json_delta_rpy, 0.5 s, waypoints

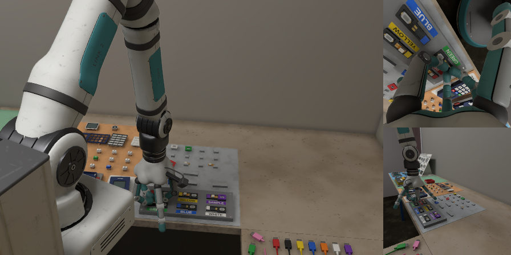R 421 1 24, 0 0 -100, -38 93 0, 5, tips 0 -9 132, 106 -34 135, 8 10 133, -6 8 133, -106 -34 135. Base. Camera -356 -451 822, 77 35 -53, 44 -90 4

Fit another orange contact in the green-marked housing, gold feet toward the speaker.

{"arm": {"position": {"x": 1.4, "y": 0.5, "z": -6.8}, "grip": 0.01, "thumb": {"thumb_x": 0.0, "thumb_y": 1.7, "thumb_z": -1.4}, "index": {"index_x": -0.1, "index_y": -0.1, "index_z": 0.1}, "middle": {"middle_x": -1.3, "middle_y": -1.5, "middle_z": -1.4}, "ring": {"ring_x": 1.9, "ring_y": -1.2, "ring_z": -1.5}, "little": {"little_x": -3.1, "little_y": -0.9, "little_z": -2.8}}, "base": {"forward": 0.0, "left": -0.1, "turn_left": 0.0}}
